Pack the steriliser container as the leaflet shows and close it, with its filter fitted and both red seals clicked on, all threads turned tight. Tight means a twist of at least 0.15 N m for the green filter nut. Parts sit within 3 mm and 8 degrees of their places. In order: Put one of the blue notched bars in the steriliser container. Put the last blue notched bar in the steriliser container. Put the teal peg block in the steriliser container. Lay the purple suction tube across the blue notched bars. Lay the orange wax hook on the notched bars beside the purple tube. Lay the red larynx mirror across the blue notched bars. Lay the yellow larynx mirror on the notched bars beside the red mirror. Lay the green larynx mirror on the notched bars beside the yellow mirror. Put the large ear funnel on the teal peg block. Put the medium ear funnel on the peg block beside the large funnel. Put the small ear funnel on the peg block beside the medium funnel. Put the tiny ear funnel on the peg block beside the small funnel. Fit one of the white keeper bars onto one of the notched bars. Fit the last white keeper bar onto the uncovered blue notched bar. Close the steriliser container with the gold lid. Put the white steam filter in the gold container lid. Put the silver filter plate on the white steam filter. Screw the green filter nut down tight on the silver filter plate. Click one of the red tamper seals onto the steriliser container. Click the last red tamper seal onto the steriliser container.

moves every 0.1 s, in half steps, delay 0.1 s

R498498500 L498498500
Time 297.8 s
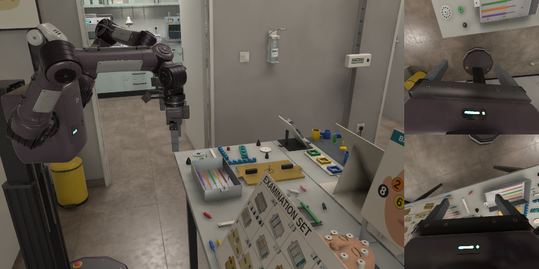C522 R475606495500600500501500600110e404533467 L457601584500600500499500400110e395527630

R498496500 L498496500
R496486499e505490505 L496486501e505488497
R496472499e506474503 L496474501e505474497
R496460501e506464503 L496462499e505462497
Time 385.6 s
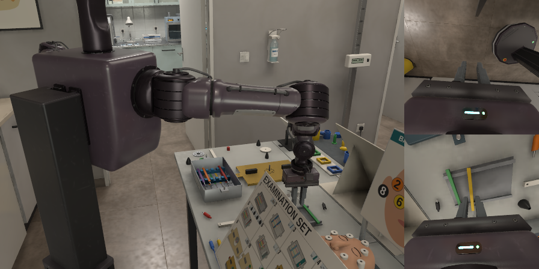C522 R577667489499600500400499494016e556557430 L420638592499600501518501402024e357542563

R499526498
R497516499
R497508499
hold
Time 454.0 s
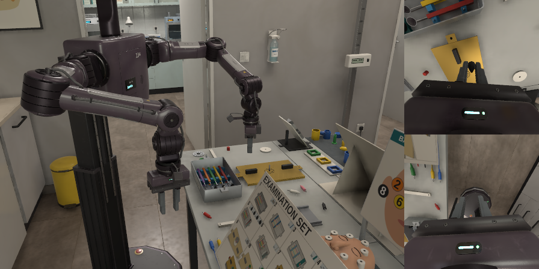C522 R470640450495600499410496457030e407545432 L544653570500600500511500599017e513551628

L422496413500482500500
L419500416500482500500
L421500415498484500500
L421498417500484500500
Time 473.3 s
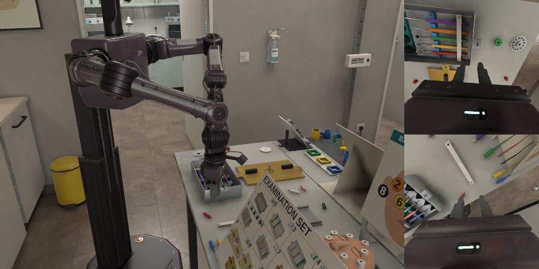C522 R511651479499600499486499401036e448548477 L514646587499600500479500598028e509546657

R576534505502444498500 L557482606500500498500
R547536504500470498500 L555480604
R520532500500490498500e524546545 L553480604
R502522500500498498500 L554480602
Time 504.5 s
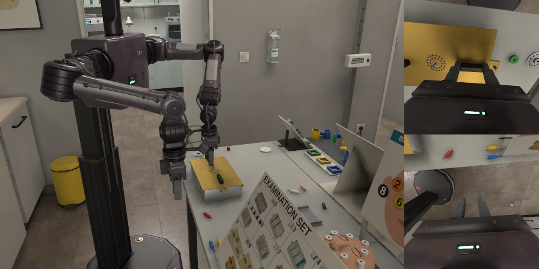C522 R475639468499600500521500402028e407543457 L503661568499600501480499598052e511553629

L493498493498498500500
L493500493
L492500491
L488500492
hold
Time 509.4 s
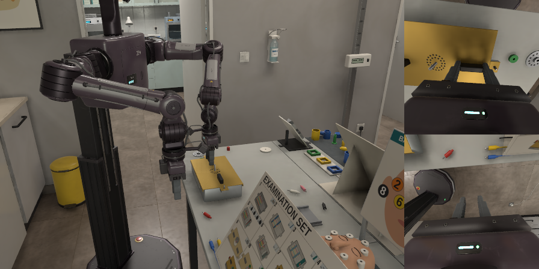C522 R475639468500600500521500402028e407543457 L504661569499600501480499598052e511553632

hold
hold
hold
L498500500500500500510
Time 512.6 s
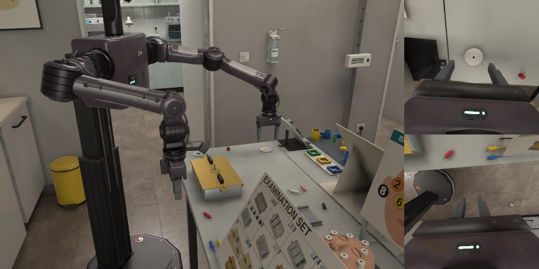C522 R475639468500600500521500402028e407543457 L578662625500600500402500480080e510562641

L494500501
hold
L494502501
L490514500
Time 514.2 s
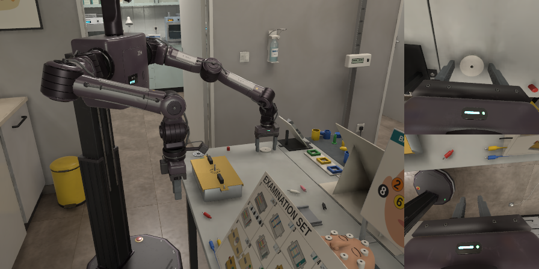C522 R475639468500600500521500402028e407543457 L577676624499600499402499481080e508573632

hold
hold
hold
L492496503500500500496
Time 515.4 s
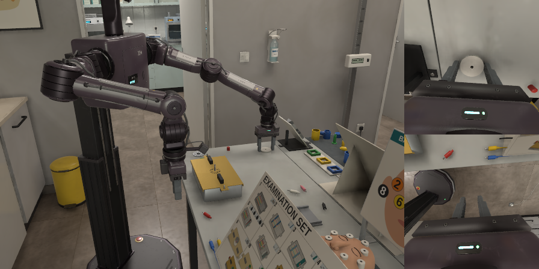C522 R475639468500600500521500402028e407543457 L577676624500600500402500481060e508573632

hold
L492498501500500500496
hold
hold
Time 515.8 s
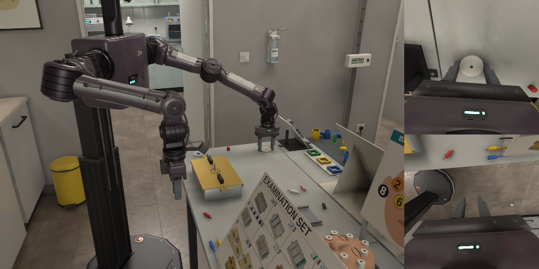C522 R475639468500600500521500402028e407543457 L577676624499600500402499481055e508574632

L492496503500500500506
hold
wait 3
L490466502e510468533
L490432502
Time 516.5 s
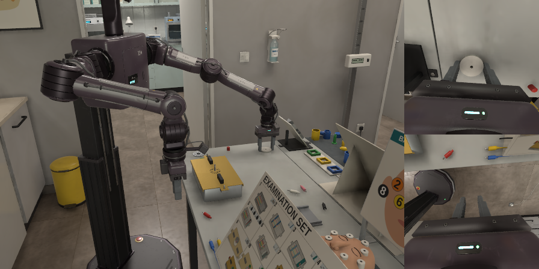C522 R475639468500600500521500402028e407543457 L576675624499600500402499481055e509571635

L492402503
L485394497
L471410473
L454438447500498500500
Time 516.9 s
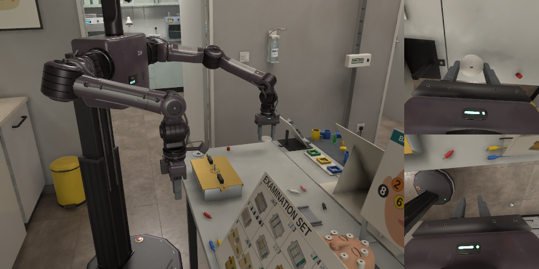C522 R475638468500600500521500402028e407543457 L575655623500600500402500481055e510556650

L439466421
L431482407500498502500e503488485
L426490403500498502500
L426490401498498500500
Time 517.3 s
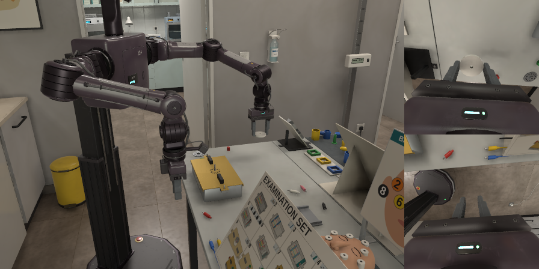C522 R475639468499600500521500402028e407543457 L562648605500600500402500479055e510552651

L426490401498496500500e507498460
L426490403e509486446
L428490403500498500500e505490438
L428490405e504486432
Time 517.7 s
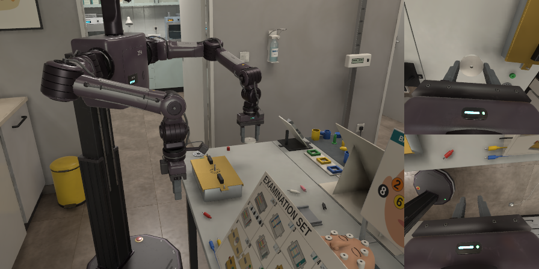C522 R475639468500600500521500402028e407543457 L546646583500600500403500477055e511550642

L439492421498498502500e501486439
L455492443
L472496466
L483498485
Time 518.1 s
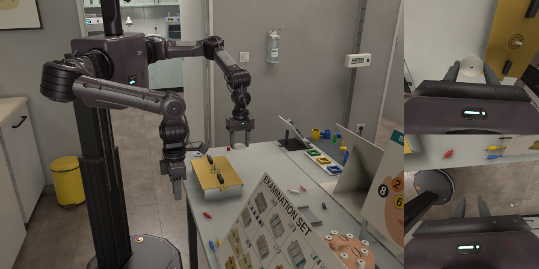C522 R475639468500600500521500402028e407543457 L535644567499600499403499476055e511549632

hold
hold
L498498502
hold
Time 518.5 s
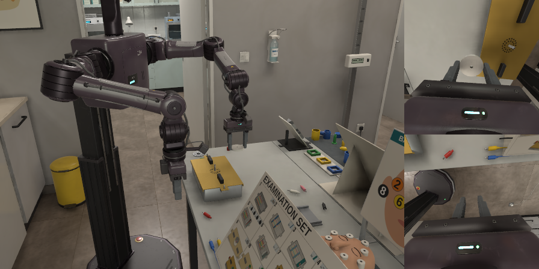C522 R475639468500600500521500402028e407543457 L533644565499600499403499476055e511549632

B499499499
B492495496
B483489491
L492496501500498498500 B477485488
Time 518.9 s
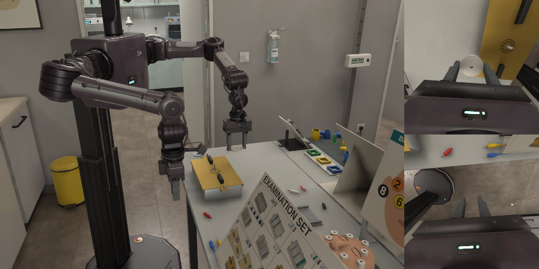C522 R471639467499600500520500402028e401543456 L530645563498600499403498477055e508549630

B481488489
B491494495
hold
hold
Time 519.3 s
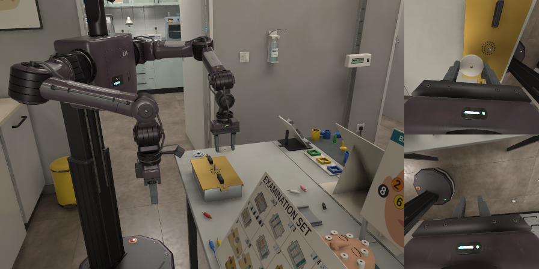C522 R459638463500600500517500402028e393543455 L520644558500600499402500479055e502549626

L512506508
hold
hold
hold
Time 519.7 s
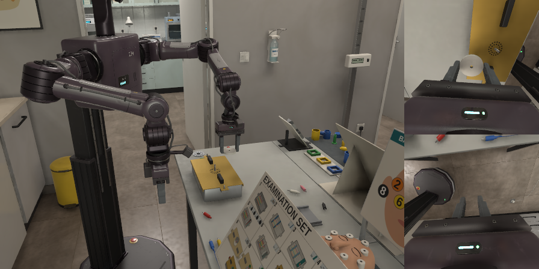C522 R462639464499600500518500402028e393543455 L523645559499600499402499478055e503549627

hold
hold
hold
R501498504 L486506493
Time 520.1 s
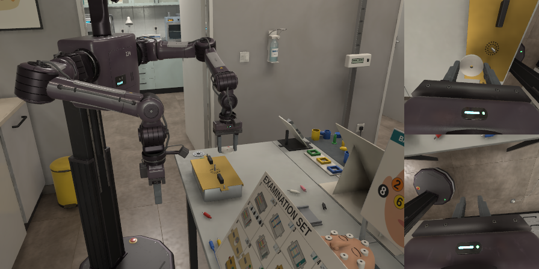C522 R462639463499600500518500402028e393543455 L523645559499600499402499478055e503549626

L465510479
L450514467
L447518462
L454520467
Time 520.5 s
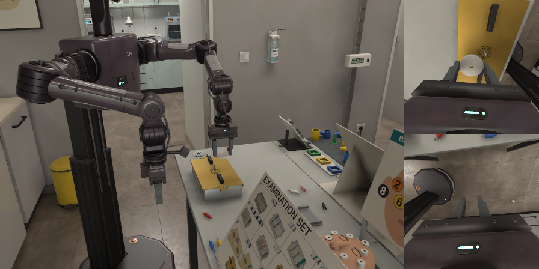C522 R461639463500600500518500402028e393543455 L514648552500600499402499478055e502552621

L466516476500500502500
L481512490
L491508498
L496504503
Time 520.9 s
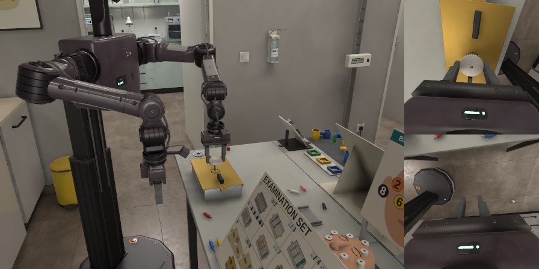C522 R461639463499600500518500402028e393543455 L509651548499600499402499478055e501554617

hold
hold
hold
hold
L498498502502502498500
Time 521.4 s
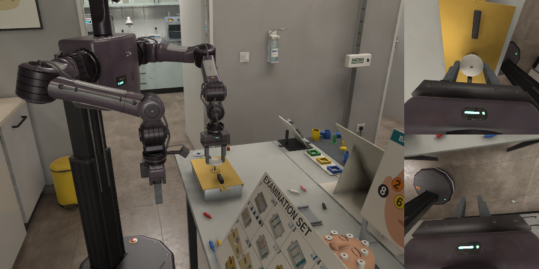C522 R461639463500600500518500402028e393543455 L509651548499600499402499478055e501554617

L498500500502504498500
L498506500
L496510503
L499510504
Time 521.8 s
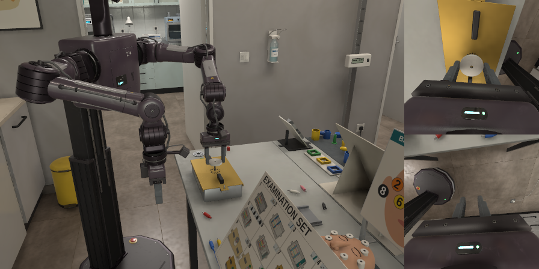C522 R461639463500600500518500402028e393543455 L509652548500600500402500480055e501555616

L499510504
L498510502
L498512502
L498510500
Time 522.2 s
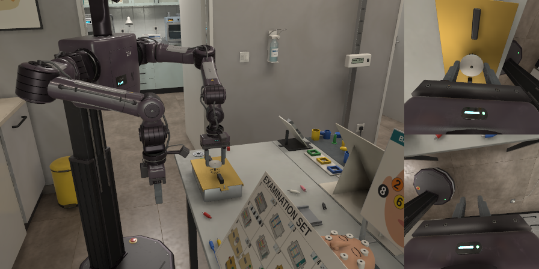C522 R461639464500600500518500402028e393543455 L509655548500600500402500480055e501556615

L498510502
L498508502
L501508504
L499510504
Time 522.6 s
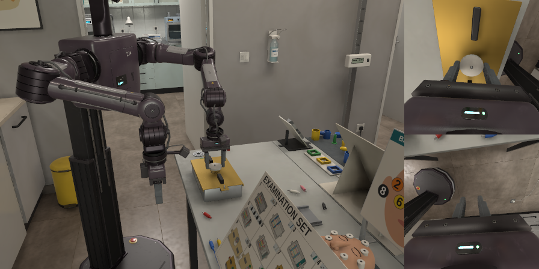C522 R461639463500600500518500402028e393543455 L509657548500600500402500480055e501558615

L498512502
L498510502
L498510502
L498510502
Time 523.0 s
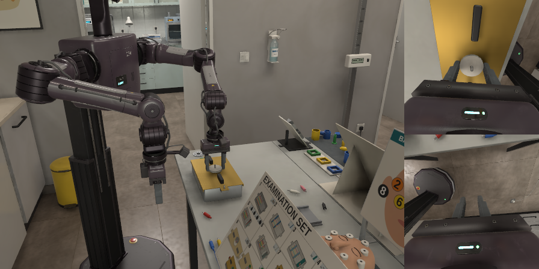C522 R461639463500600500518500402028e393543455 L509660548500600500402500480055e500559614

L498508502
L498504502
Le498498490
hold
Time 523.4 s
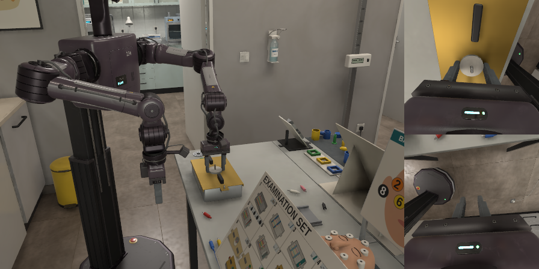C522 R461638464500600500518500402028e393543455 L509661548500600500402500480055e500559614

hold
L500500502
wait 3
L498498502
hold
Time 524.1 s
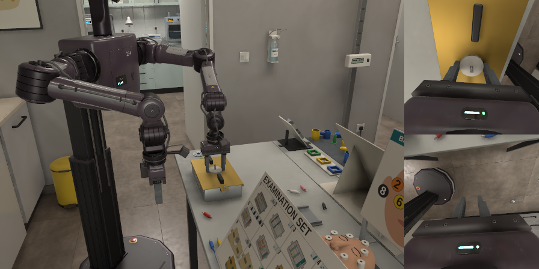C522 R461639463500600500518500402028e393543455 L509661548500600500402500480055e500559614

hold
hold
L498498502500500500515
hold
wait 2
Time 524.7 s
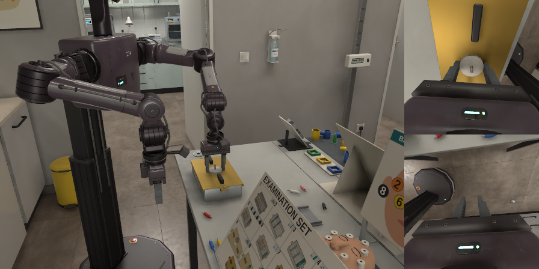C522 R461639463500600500518500402028e393543455 L509661548499600500402500480065e500559614

hold
hold
hold
L499490504
L499474504
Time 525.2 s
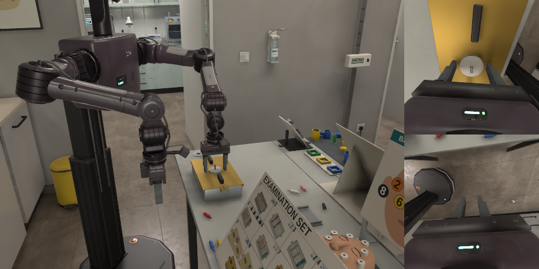C522 R461639463500600500518500402028e393543455 L509660548499600500402500480070e500558614

L500452510
L500430520
L504434548
L509460584
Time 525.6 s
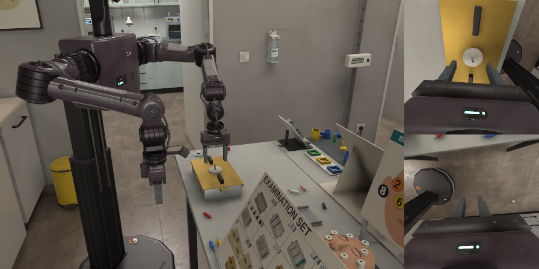C522 R461639463500600500518500402028e393543455 L510648553500600500402500480070e502552622

L513484612e508482598
L515494621498502500500e500486610
L513498610e491492596
L510500586500500500500e491494573
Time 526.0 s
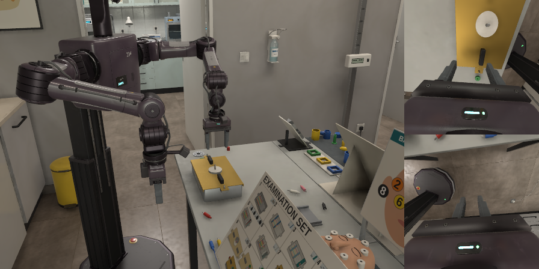C522 R461638464500600500518500402028e393543455 L513645577500600499402500481070e502549645

L506502560e491496545
L503500534
L499498516
hold
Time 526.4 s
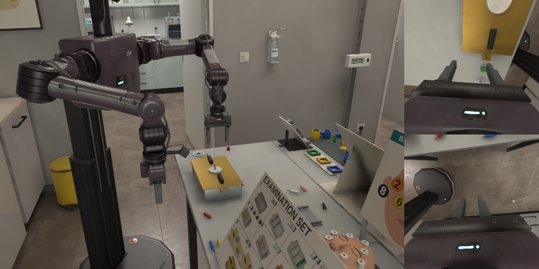C522 R461639463499600500518500402028e393543455 L514646585500600499402500481070e501548653

hold
hold
B496497500
B485490499
B472482499
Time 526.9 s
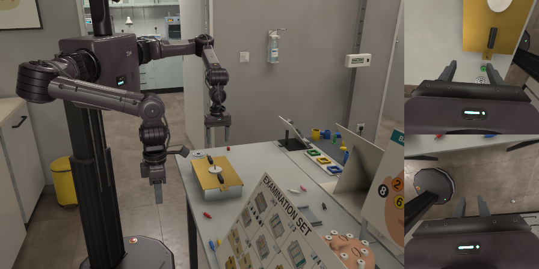C522 R461639463499600500518500402028e389543454 L513646585500600499402499481070e498548652

B462475499
B458471498
B459472498
B467478499
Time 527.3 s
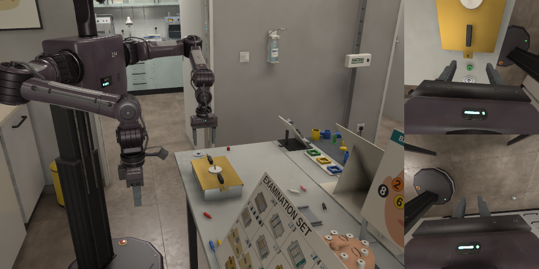C522 R438638459500600500517500401028e368543450 L492645581500600499402500481070e477548648

B479487499
hold
hold
hold
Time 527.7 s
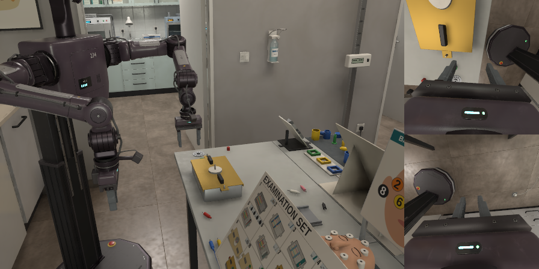C522 R430639457500600500517500401028e363543450 L483646579500600500402500481070e471548646

hold
hold
hold
hold
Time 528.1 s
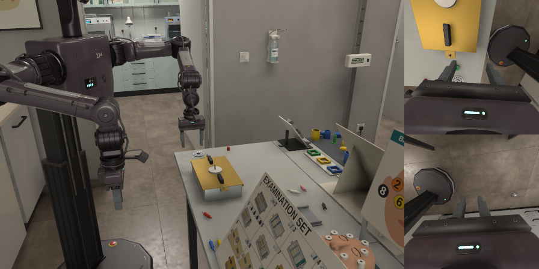C522 R431639458500600500517500401028e362543449 L484646579500600499402500481070e472548647

hold
hold
hold
L502502530500500500496
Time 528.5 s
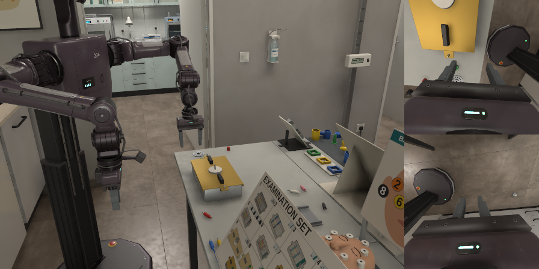C522 R431639457499600500517500401028e362543450 L484646579500600500402500481070e472548646

L507504560
L513506587
L518510604
L522512610
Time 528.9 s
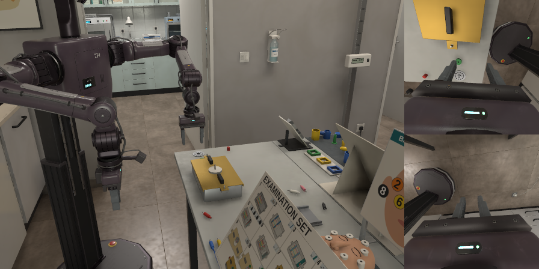C522 R430639457500600500517500401028e362543449 L487647593500600500402500481070e466548661

L521516608e461498568
L516526595
L512534575502498500496
L506542548
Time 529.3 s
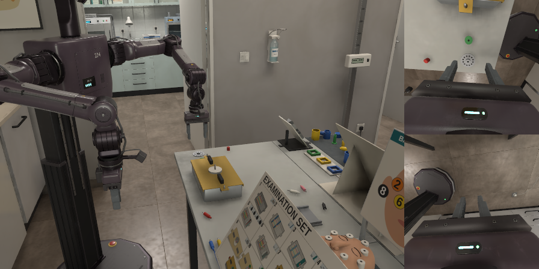C522 R431638458500600500517500401028e362543450 L491652615500600500402500481062e458550673

L503544524500500500496
L502534508
L500520502500500498496
L498508500
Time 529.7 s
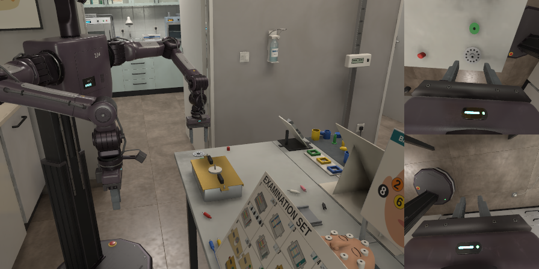C522 R431639457499600500517500401028e362543450 L492661620499600500402499481054e458552673

L496502501500500500496
L496498501500500500500
L498498500500500500496
hold
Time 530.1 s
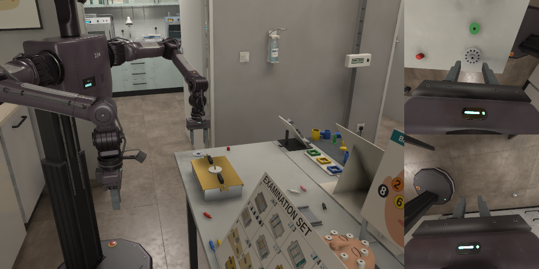C522 R431639458500600500517500401028e362543450 L492661620500600500402500481046e458552673

L498498500500500500496
L498498498
hold
hold
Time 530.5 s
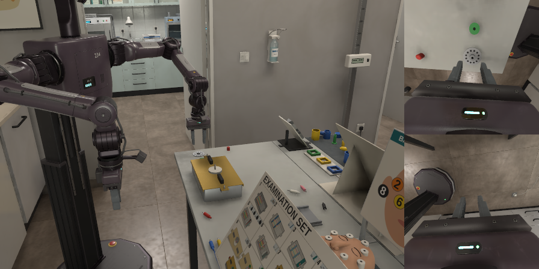C522 R431639458500600500517500401028e362543450 L492661619500600500402500481042e459552673

hold
L494516501
L494536499500500498497
L494546501
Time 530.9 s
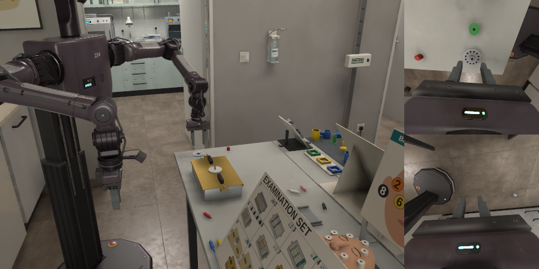C522 R431639458500600500517500401028e362543450 L492665619500600500402500481042e459554672

L496544501e514514479
L498536500
L498526500
L496516501
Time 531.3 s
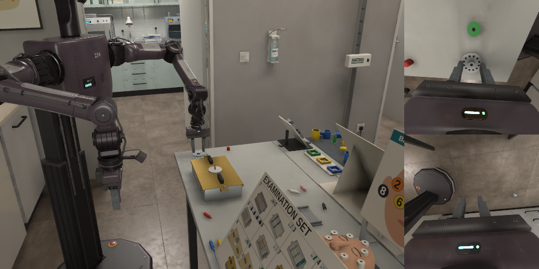C522 R431639457500600500517500401028e362543450 L491674619500600500402500481039e461557669

L498508500
hold
hold
L498498500500500500461
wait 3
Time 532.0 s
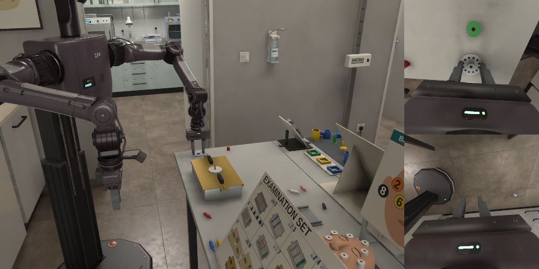C522 R431639457500600500517500401028e362543450 L491675619500600500402500481039e461557668

hold
hold
hold
hold
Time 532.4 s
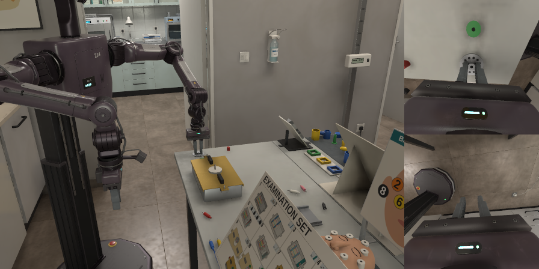C522 R431639458500600500517500401028e362543450 L491675619500600500402500481016e461557668

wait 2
L498468500
L498432500
L500402500
L500394492
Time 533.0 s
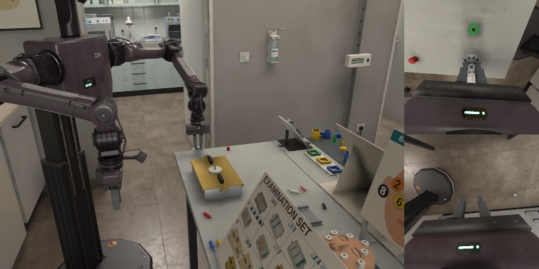C522 R431639458499600500517500401028e362543450 L492662619501600500402501481016e458553673

Re506498501 L507414464e511468485
L516444431
L524472403
L528492385500498500500
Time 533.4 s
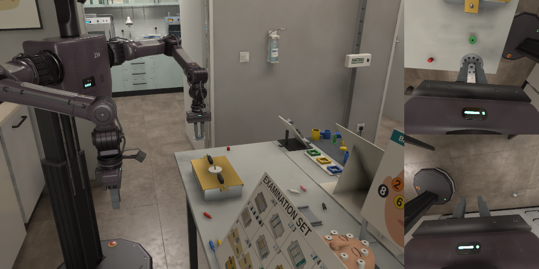C522 R431638458500600500517500401028e363542450 L495649606500600500402500481016e464548665

L529498379
L527498380e540504383
L525496380e533504378
L528496381e522508375
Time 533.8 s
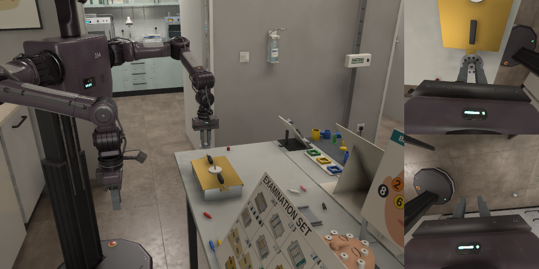C522 R431639457499600500517500401028e362542450 L502649579500600500402500480016e473549640

L528498381
L528498385
L522498405
L516500431
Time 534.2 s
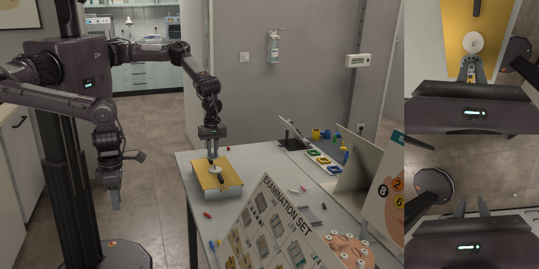C522 R431639457500600500517500401028e362543450 L508649554500600500402500480016e473552614

L508502463
L504504489
L500504502498498500500
hold
